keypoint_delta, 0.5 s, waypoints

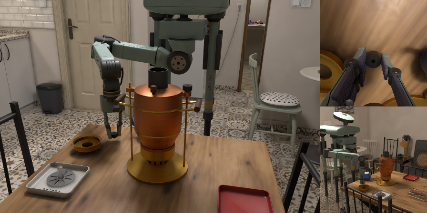R -174 481 993, 1 100 0, 95 -1 32, 26. Base. Camera 522, 0 35 94, 100 -1 0

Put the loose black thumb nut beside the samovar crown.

R501514501488500494508501502 B500500500
